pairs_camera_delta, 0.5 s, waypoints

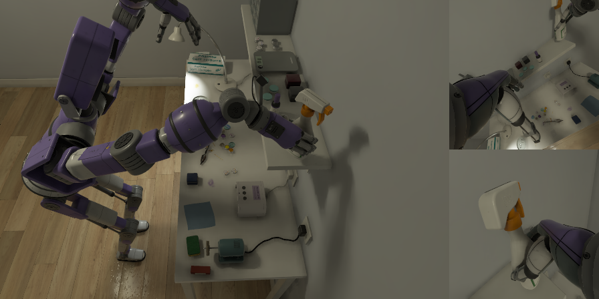R 211 -48 801, 60 2 80, 61 64 -47, 71, tips 16 4 124, 20 89 125, 3 91 125, -13 88 122. L -148 -347 928, -8 61 79, -100 -1 -9, 96, tips 15 12 123, 21 -106 124, 4 -106 125, -13 -107 122. Camera 1194, 3 -61 -79

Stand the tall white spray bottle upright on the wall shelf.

R: position x=+17 y=-37 z=+57 rotation rx=+0.3 ry=+0.0 rz=-0.6 grip=-14 thumb thumb_x=+2 thumb_y=+44 thumb_z=-8 index index_x=+0 index_y=-26 index_z=-3 middle middle_x=+2 middle_y=-13 middle_z=-1 ring ring_x=+1 ring_y=-6 ring_z=+0 | L: position x=+0 y=-1 z=+0 rotation rx=+0.3 ry=+0.7 rz=-0.5
